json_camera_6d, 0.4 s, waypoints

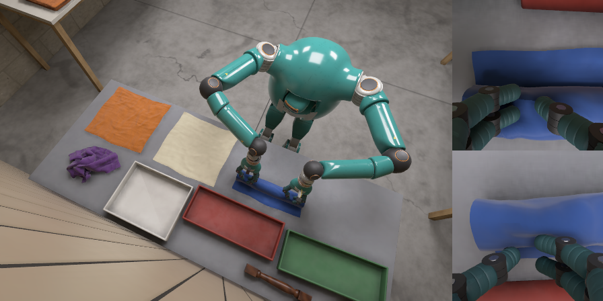R 93 131 1105, -13 62 78, 91 38 -15, 13, tips 0 -15 145, 12 14 147, -12 15 147. L 299 216 1071, -13 61 78, -91 -39 15, 13, tips 0 15 145, 12 -15 147, -12 -14 147. Base. Camera 1116, 2 -42 -91
{"right": {"position": [0.093, 0.131, 1.105], "rotation": [0.385, -0.691, 0.611, 0.914, 0.378, -0.149], "gripper": 0.013, "thumb": [0.000, -0.015, 0.145], "index": [0.012, 0.014, 0.147], "middle": [-0.012, 0.015, 0.147]}, "left": {"position": [0.299, 0.216, 1.071], "rotation": [-0.395, 0.694, -0.602, -0.910, -0.386, 0.152], "gripper": 0.013, "thumb": [0.000, 0.015, 0.145], "index": [0.012, -0.015, 0.147], "middle": [-0.012, -0.014, 0.147]}, "base": [0.000, 0.000, 0.000]}

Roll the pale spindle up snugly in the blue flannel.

{"right": {"position": [0.093, 0.133, 1.107], "rotation": [0.385, -0.691, 0.612, 0.914, 0.377, -0.149], "gripper": 0.013, "thumb": [0.000, -0.015, 0.145], "index": [0.012, 0.015, 0.146], "middle": [-0.012, 0.015, 0.146]}, "left": {"position": [0.299, 0.218, 1.073], "rotation": [-0.395, 0.694, -0.602, -0.910, -0.387, 0.152], "gripper": 0.013, "thumb": [0.000, 0.016, 0.145], "index": [0.012, -0.014, 0.146], "middle": [-0.012, -0.014, 0.146]}, "base": [0.000, 0.000, 0.000]}
